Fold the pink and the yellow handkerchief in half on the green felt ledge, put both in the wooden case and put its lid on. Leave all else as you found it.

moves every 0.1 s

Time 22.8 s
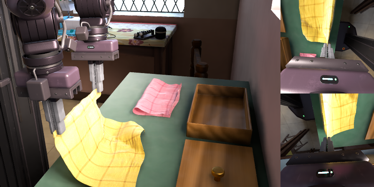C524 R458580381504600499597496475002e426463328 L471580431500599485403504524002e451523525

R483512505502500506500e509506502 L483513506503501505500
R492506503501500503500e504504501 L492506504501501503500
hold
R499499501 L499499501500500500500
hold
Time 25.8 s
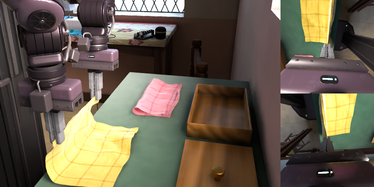C524 R461586380501600500597500476002e430466329 L473586431497599488403500524002e448524523

R536524491e533513507 L535524492500499500500
R530525493 L530525493
R525525494 L526525494
R521524495 L523525495
R520523495 L521523496
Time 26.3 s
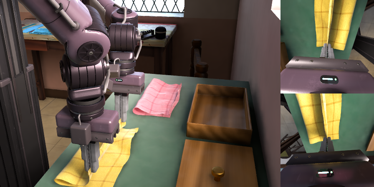C524 R477601376500600501597500476002e445475334 L489601427497599488403500523002e457525514

R516518496 L517518497
R510512497499499500516 L512512498500500500516
R508505498 L509506499
R508500499500500499528 L508502499500500500528
R510499497 L510500498
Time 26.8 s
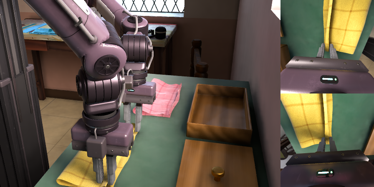C524 R483605374500600500597500477021e450478337 L496605425497599488403500523023e462524510

R513499498 L512499497
R514497498 L513497497
R513495498 L513496497
R507496499 L508496499
hold
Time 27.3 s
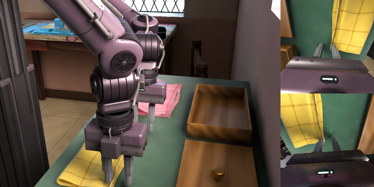C524 R489604373500600500597500477030e453478338 L502604424496599488403499523030e465524506

hold
hold
hold
R499494501 L499494501
R497488502 L497488501
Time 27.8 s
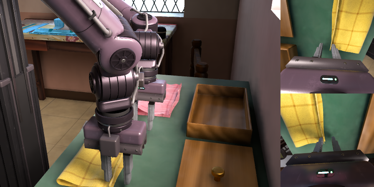C524 R489603373500600500597500477030e452478337 L501602424497599488403500523030e465524507

R490484504e495490494 L489485503501500499500
R480485507500500500503 L480485505502500499503
R469491509 L469491507504500499500
R461497511 L460498510505500499500
R459501512 L458501510506500499500
